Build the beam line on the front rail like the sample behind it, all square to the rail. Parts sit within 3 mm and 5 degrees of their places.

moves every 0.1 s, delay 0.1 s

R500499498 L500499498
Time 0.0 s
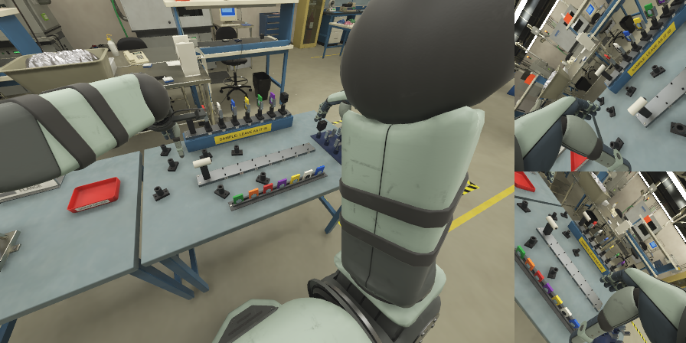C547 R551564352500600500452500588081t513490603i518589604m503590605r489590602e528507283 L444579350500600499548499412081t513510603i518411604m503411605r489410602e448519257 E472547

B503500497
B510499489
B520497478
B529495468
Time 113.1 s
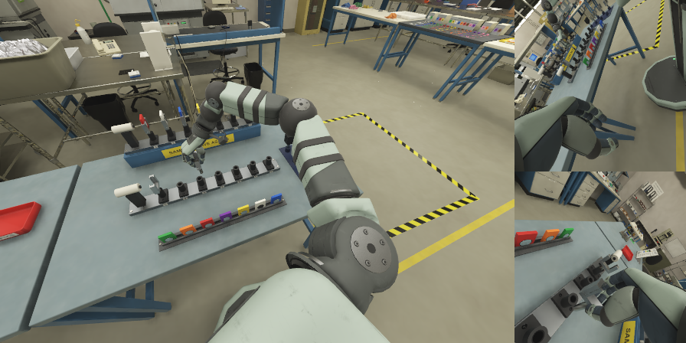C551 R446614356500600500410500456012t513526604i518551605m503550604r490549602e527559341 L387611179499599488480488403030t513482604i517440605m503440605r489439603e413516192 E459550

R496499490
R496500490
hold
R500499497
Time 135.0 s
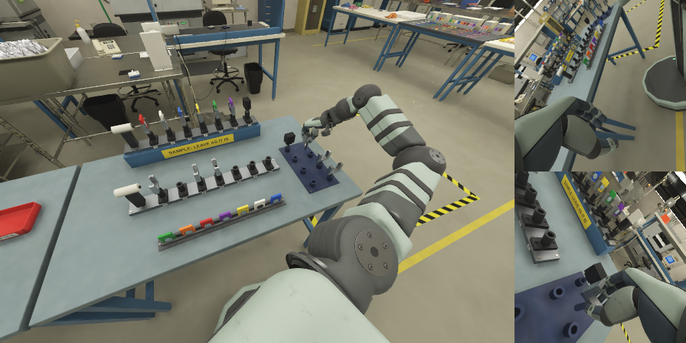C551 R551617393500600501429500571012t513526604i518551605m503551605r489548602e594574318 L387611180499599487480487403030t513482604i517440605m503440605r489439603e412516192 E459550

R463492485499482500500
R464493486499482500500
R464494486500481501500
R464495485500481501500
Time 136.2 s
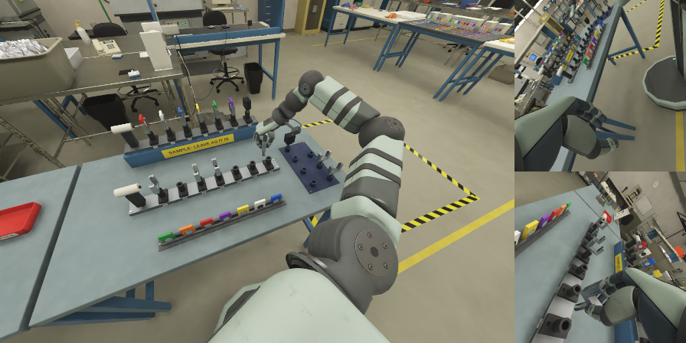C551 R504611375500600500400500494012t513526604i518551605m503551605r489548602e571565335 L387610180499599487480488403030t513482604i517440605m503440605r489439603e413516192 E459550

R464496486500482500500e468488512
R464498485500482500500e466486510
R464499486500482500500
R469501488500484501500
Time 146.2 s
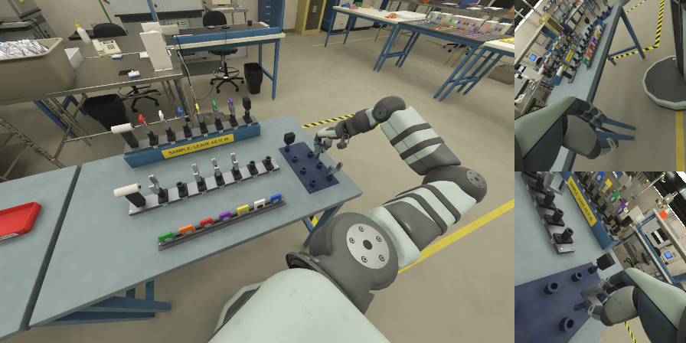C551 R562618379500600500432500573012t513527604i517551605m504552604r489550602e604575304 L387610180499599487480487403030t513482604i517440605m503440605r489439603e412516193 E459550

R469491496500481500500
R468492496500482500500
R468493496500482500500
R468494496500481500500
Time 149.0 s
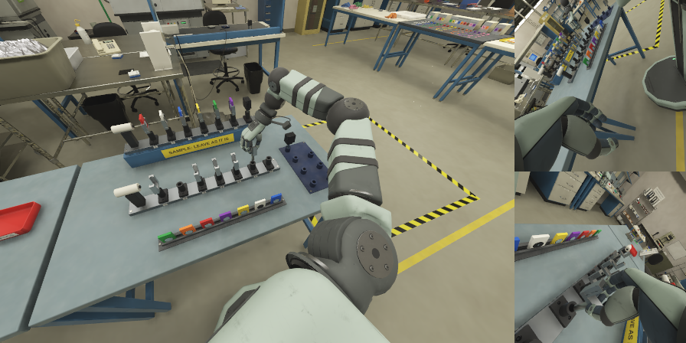C551 R497614374500600500412500452012t513527604i517551605m504552604r489550602e556558340 L387610180499599487480488403030t513482604i517440605m503440605r489439603e413516192 E459550

hold
R500505498501502501500e506499498
R500511497501503501500e511503498
R501512496e508505499
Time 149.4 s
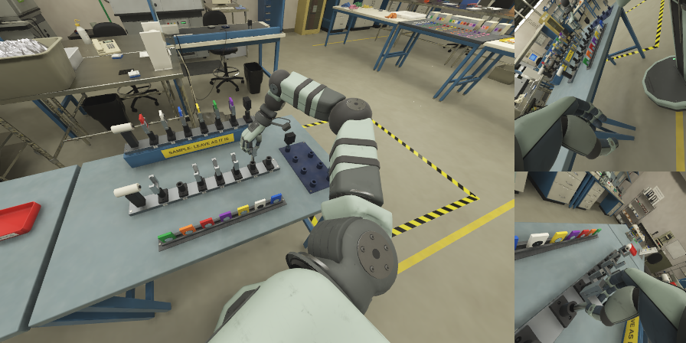C551 R496617373500600501411500454012t513527604i517551605m504552604r489550602e559559339 L387611180499599487480488403030t513482604i517440605m503440605r489439603e413516192 E459550

R500510498e503503500
R500506499e501501500
Re499502501
hold
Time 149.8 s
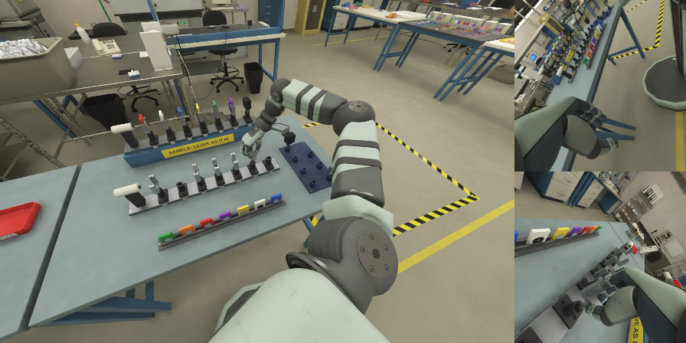C551 R496620373499600501411500455012t513527604i517551605m504552604r489550602e559560339 L387610180499599487480488403030t513482604i517440605m503440605r489439603e413516192 E459550

hold
R501499499
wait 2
R501508499499500501500t499509497
R501515499
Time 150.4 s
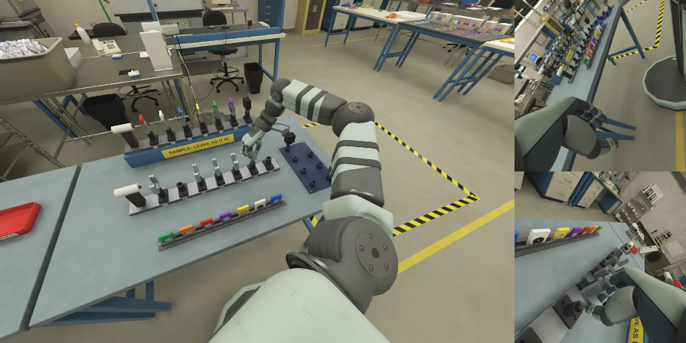C551 R496620373499600501411500455012t513527604i517551605m504552604r489550602e559561339 L387611180499599487480488403030t513482604i517440605m503440605r489439603e413516192 E459550

R501516500
R500512499500499500500t500507498i500494498
R501507499t500502500i500498500r500499500
R501502499t501500500i500501500m500501500r500501500
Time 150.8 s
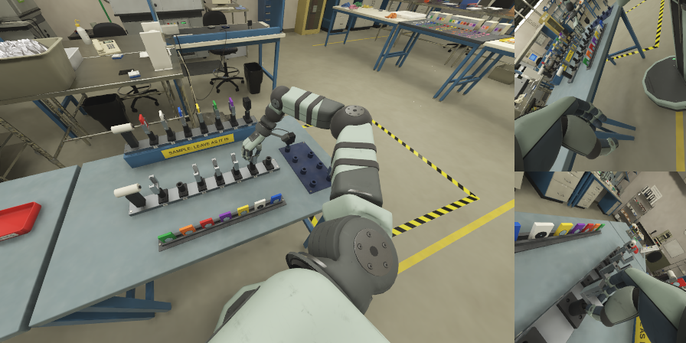C551 R496627373499600499411499454013t512526604i517551605m504552604r489550602e559563340 L387611179499599487480487403030t513482604i517440605m503440605r489439603e413516192 E459550

Rt500499500
Ri500501500m500502500r500501500
Rt500499500i500501500m500502500r500502500
R500500499t500497500i500503500m500504500r500503500
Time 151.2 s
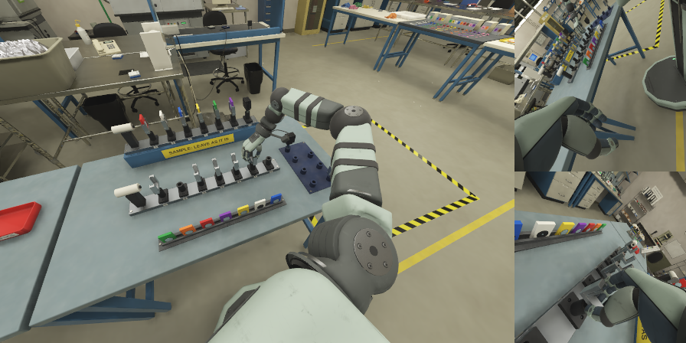C551 R496627373499600500411499454016t513525604i517553606m504553604r489551603e559563340 L387611180499599488480488403030t513482604i517440605m503440605r489439603e413516192 E459550

Rt500494500i500508500m500507501r500508500
Rm500505501r500509500
Rm500504500
hold
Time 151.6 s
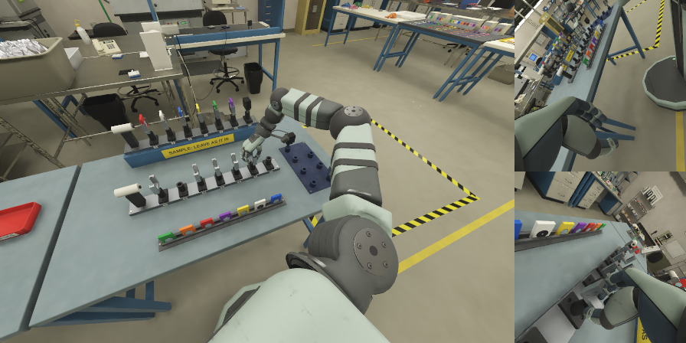C551 R496627373499600500411499454028t513520604i517560606m504559605r489559603e559563340 L387611180499599487480488403030t513482604i517440605m503440605r489439603e413516192 E459550

R501495499t500499500m500501500
R501487499i500499499r501500500
R501477499500501500500t500497500i500502499m500503500r501502500
R501468499500503500500
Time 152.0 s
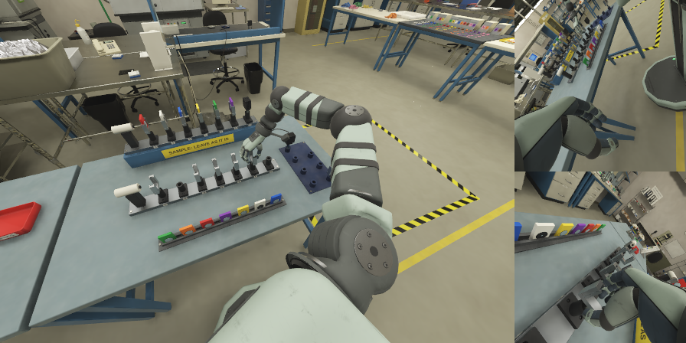C551 R496624373499600500411499454029t513519604i517560605m503561605r489561603e559561339 L387611179499599487480487403030t513482604i517440605m503440605r489439603e413516192 E459550

R507467499500507500500i500503500m500502500
R518472497500513500500
R528481495500517500500
R535489495500519500500
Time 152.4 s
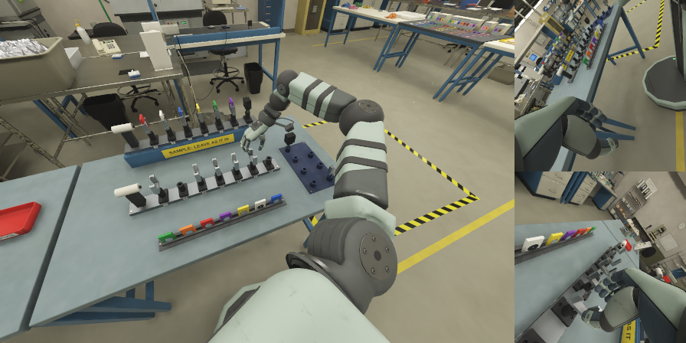C551 R501611372499600500406499467034t512516604i517563605m503563605r490563603e570559335 L387611180499599487480488403030t513482604i517440605m503440605r489439603e413516192 E459550

R538495495500519500500
R537499494500519500500
R536501494500519499500
R537502494500519499500
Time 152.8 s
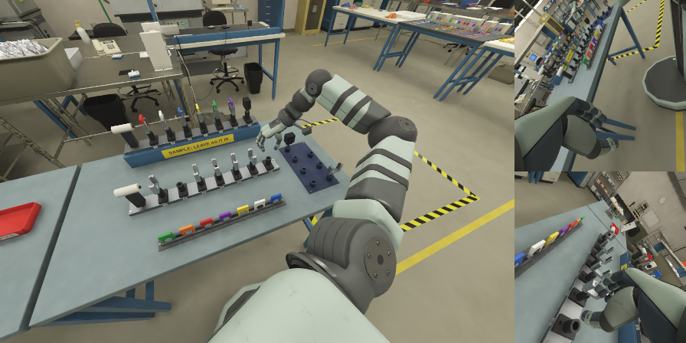C551 R517610370499600500400499495035t512516604i517563605m503563605r490563603e585568326 L387611180499599488480488403030t513482604i517440605m503440605r489439603e412516192 E459550

R537502494500519500500
R537503494500518500500
R536503494499518500500
R536503495499518499500e519512475
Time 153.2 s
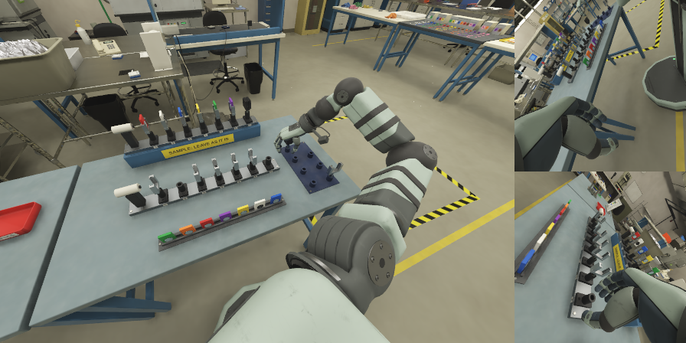C551 R533611368499600500403499523035t512516604i517563605m503563605r490563603e595578317 L387611180499599487480488403030t513482604i517440605m503440605r489439603e412516192 E459550

R536502495500518499500e519507473
R537502494500518499500e518506471
R536502494500519500500e517504471
R537503494500519500500e516501471
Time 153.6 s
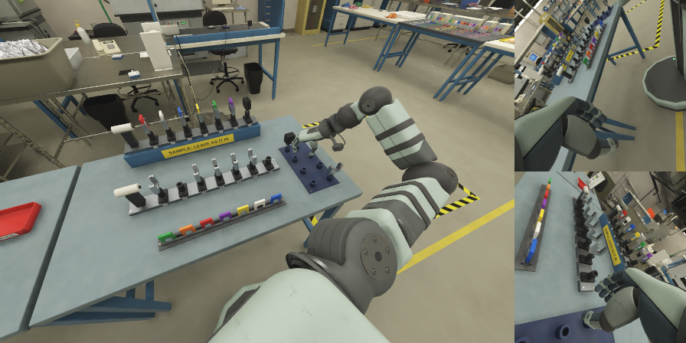C551 R548613366499600500413499549035t512516604i517563605m503563605r490563603e603580305 L387611180499599487480488403030t513482604i517440605m503440605r489439603e412516193 E459550

R537503494500519499500e515496468
R537503494500519499500e513495468
R537503494500518499500e511492468
R536504494500518500500e510488468
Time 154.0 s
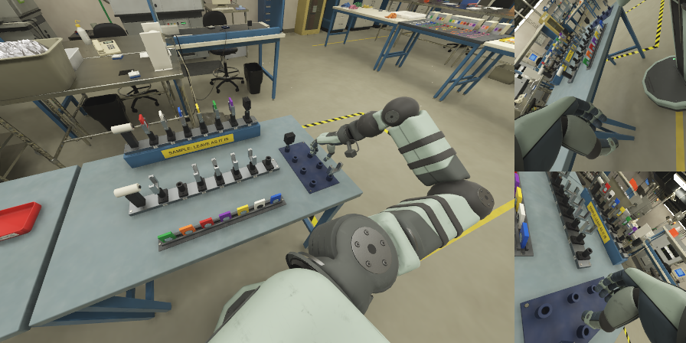C551 R562614365500600500428500569035t512516604i517563605m503563605r490563603e608579295 L387611180499599487480487403030t513482604i517440605m503440605r489439603e412516193 E459550

R533507494500518500500e509488471
R528509495500516500500e505491475
R519508497500511500500e504493484
R509504499
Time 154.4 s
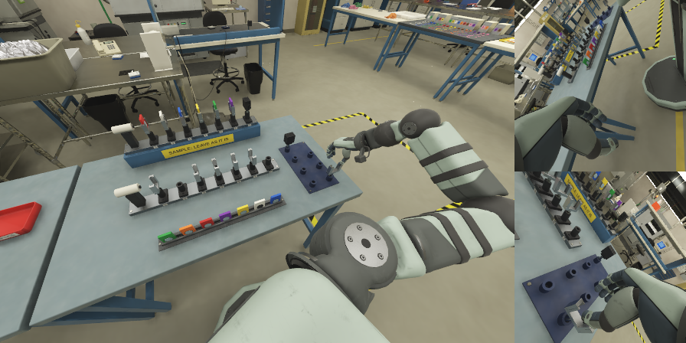C551 R577617363499600500450500586035t512516604i517563605m503563605r490563603e612574281 L387611180499599488480488403030t513482604i517440605m503440605r489439603e412516193 E459550

hold
hold
R500500499
R500500499
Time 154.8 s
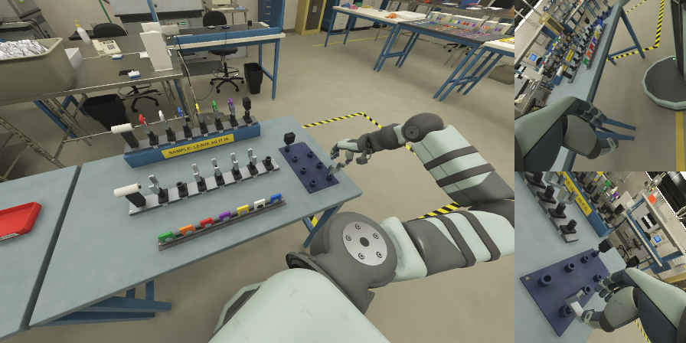C551 R579618362500600500451500587035t512516604i517563605m503563605r490563603e612574280 L387611180499599487480488403030t513482604i517440605m503440605r489439603e412516193 E459550

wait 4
R499500500
hold
hold
hold
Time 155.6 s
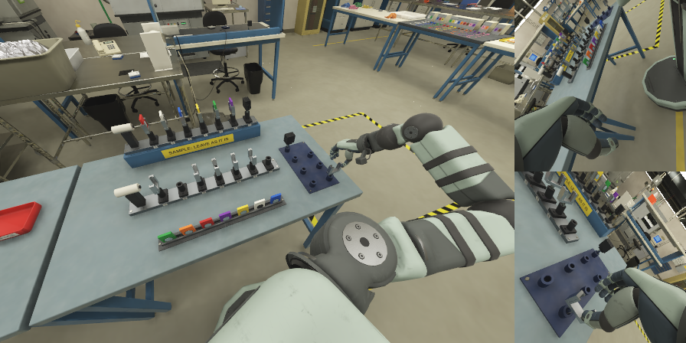C551 R578618363500600500451500587035t512516604i517563605m503563605r490563603e612574281 L387611180499599487480488403030t513482604i517440605m503440605r489439603e412516193 E459550

R501509500500501500500
R502520501501501499500t500502500i500499500m500499500r500497500
R502527501t500505500i500496500m500495500r500494500
R501528500
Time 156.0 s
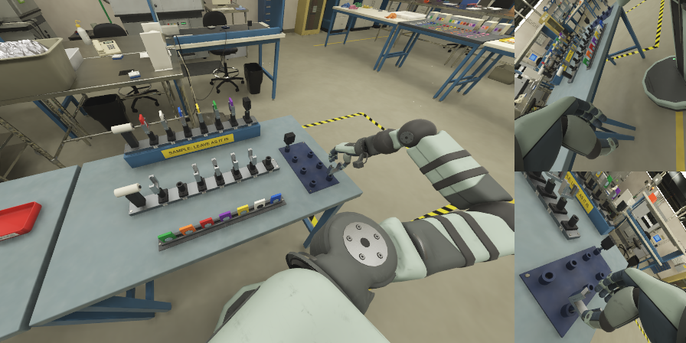C551 R579626363501600500452500588032t513518604i517562605m503562605r490560603e612576280 L387611180499599487480488403030t513482604i517440605m503440605r489439603e412516193 E459550

R501522499t500504500i500496500m500495500
R501514499t500504500i500496500m500496500r500497500
R501506499i500496500m500495500r500495500
R500502499t500503500i500496500m500495500
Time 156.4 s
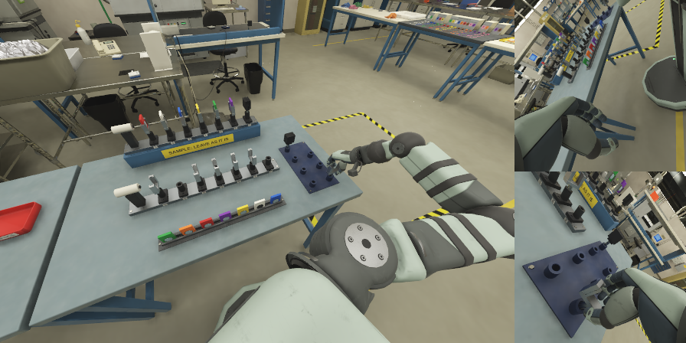C551 R579633363501600500452500588021t513523604i517557605m503556605r490555603e612578279 L387611180499599487480488403030t513482604i517440605m503440605r489439603e412516193 E459550

Rt500504500i500496500
Ri500496500
Ri500499500
Rt501507498i500497499m500497499r500496500
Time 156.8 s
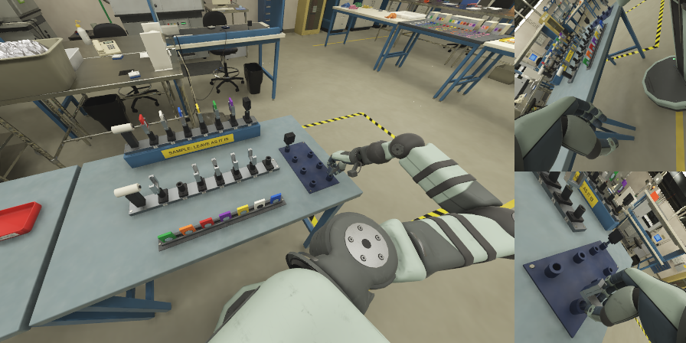C551 R579633363501600500452500588015t513525604i517553605m503552605r490552603e612578279 L387611180499599487480488403030t513482604i517440605m503440605r489439603e412516193 E459550

Rt501510497i500495499
Rm500497499
R500498500t500509497i500494498m500496499r500497499
R500491500
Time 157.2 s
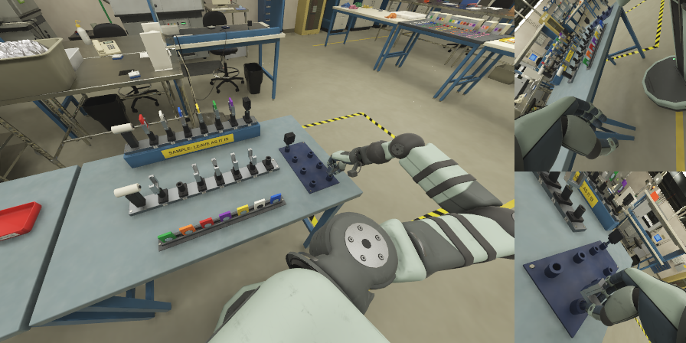C551 R579633363501600500452500588012t513527604i517553605m503551605r490549603e612578279 L387611180499599487480488403030t513482604i517440605m503440605r489439603e412516193 E459550

R499482499i500494498
R496476498500498500500
R489474498500496500500
R474476497500491500500
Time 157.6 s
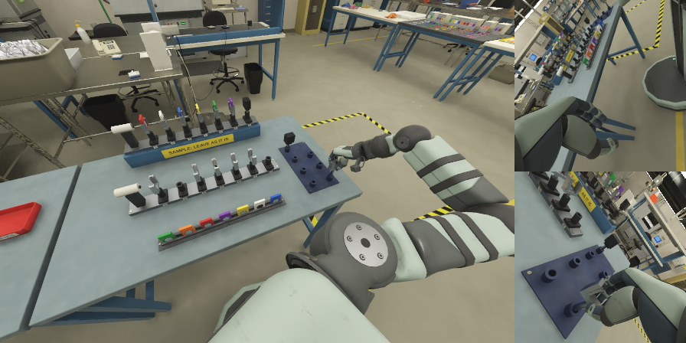C551 R577624363501600500450500586012t513527604i517552605m503551605r490549602e612575281 L387611180499599487480488403030t513482604i517440605m503440605r489439603e412516193 E459550

R459479495500487500500
R450483494499486500500
R447486494499485500500
R446489494500485501500
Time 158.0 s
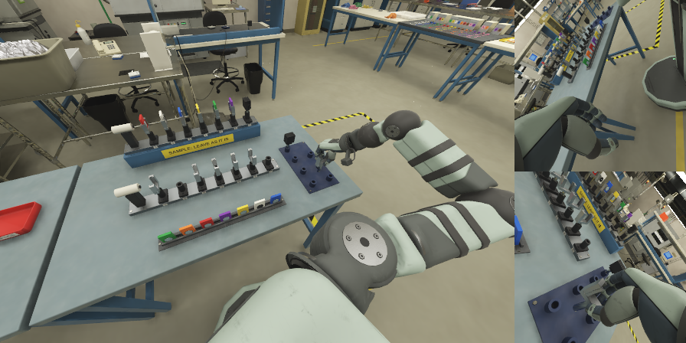C551 R557616361501600500433501574012t513527604i517552605m503551605r490549602e610573290 L387611180499599487480487403030t513482604i517440605m503440605r489439603e412516193 E459550

R446490494500485501500
R446489494500485500500
R447490494500485500500
R446491493500485501500
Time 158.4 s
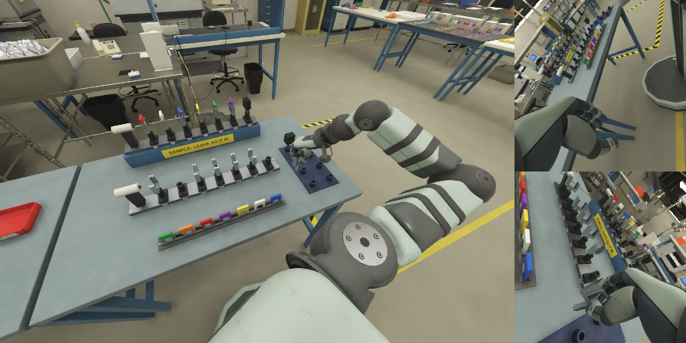C551 R534612359501600500418501558012t513527604i517552605m503551605r490549602e603572305 L387611180499599487480487403030t513482604i517440605m503440605r489439603e412516193 E459550

R446491493500484501500
R446490493500484500500
R446490494500485500500
R446490494500485501500
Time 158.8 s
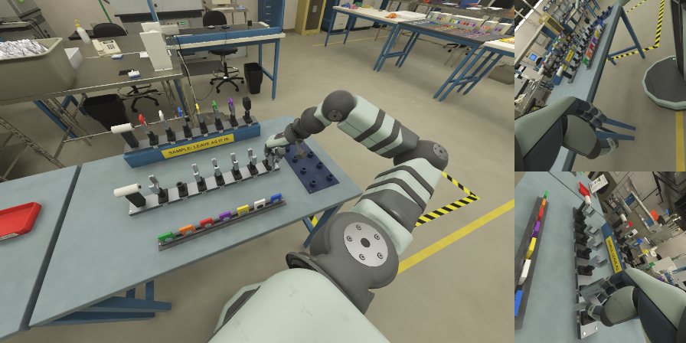C551 R510608356501600500407500537012t513527604i517552605m503551605r490549602e591571322 L387611180499599487480487403030t513482604i517440605m503440605r489439603e412516193 E459550

R446490493500485501500
R447491493500485500500
R447491493500485500500
R447491494500485500500e453487522
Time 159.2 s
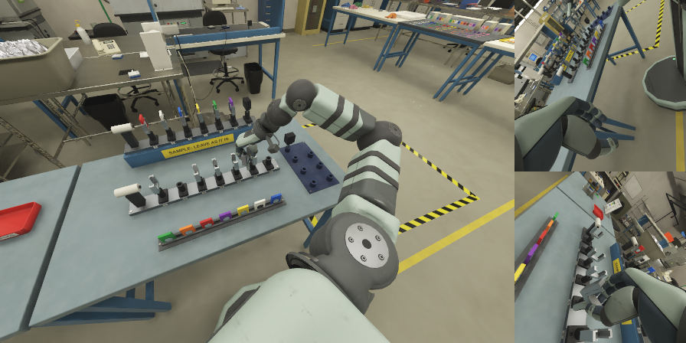C551 R487604353500600499401501515012t513527604i517552605m503551605r490549602e572568336 L387611180499599487480487403030t513482604i517440605m503440605r489439603e413516192 E459550

R446490494501485501500e451483517
R447490494501485501500e451480512
R448491493500485500500
R447492494500485500500
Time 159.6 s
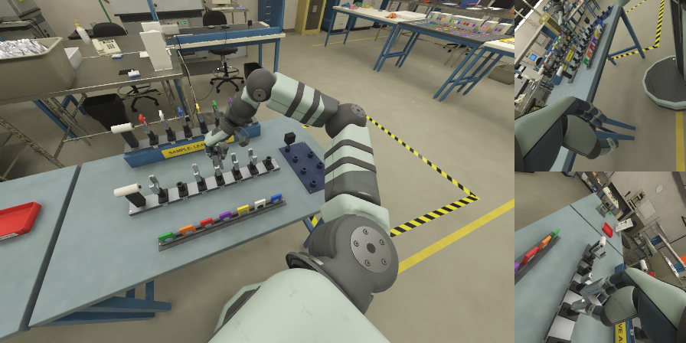C551 R463600351501600500400501492012t513527604i517552605m503551605r490549602e550560341 L387610180499599487480488403030t513482604i517440605m503440605r489439603e413516192 E459550

R446494494500485501500
R446498494500485501500
R447503494500485500500
R451513494501485501500
